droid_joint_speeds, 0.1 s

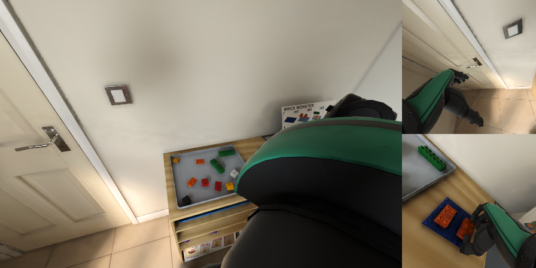R joints 44 91 -121 57 -132 -27 -109, 163 -753 25, -3 1 -100, 90 -43 -3, 23, tips 17 21 107, 16 73 108, 6 45 63, -10 43 56, -22 41 51. L joints 87 22 -46 98 51 -115 51, 494 72 521, 1 1 -100, -100 0 -1, 96, tips 15 12 123, 21 -106 124, 4 -106 125, -13 -107 122, -28 -104 102. Torso joints 372. Base. Head -45 37. Camera 72 -62 643, 55 -57 -61, -71 -70 2

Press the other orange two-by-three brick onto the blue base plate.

[-0.04, -0.09, -0.04, -0.11, 0.08, -0.05, 0.00, 0.92, 0.000, 0.000, 0.000, 0.000, 0.000, 0.000, 0.000, 0.000, 0.000, 0.000, 0.000, 0.000, 0.000, 0.000, 0.000, 0.00, -0.01, -0.01, -0.01, 0.00, 0.00, 0.00, 0.00, 0.000, 0.000, 0.000, 0.000, 0.000, 0.000, 0.000, 0.000, 0.000, 0.000, 0.000, 0.000, 0.000, 0.000, 0.000, 0.000, 0.000, 0.000, 0.00, 0.00, 0.00]
